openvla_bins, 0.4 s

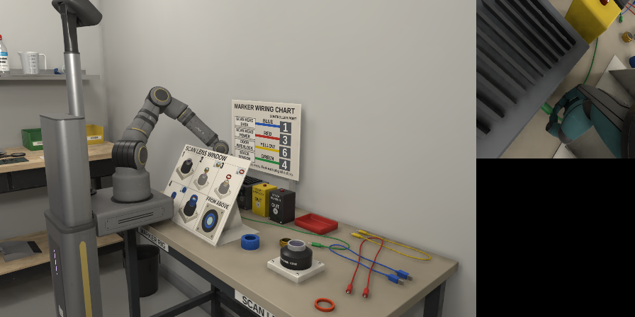R -64 165 1598, -31 72 62, 50 68 -54, 0, tips 14 33 90, 16 44 91, 6 38 53. Base. Camera 531, 0 -98 -21

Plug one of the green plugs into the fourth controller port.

133 127 132 128 128 128 0 127 129 128 128 128 128 128 128 128 128 128 128
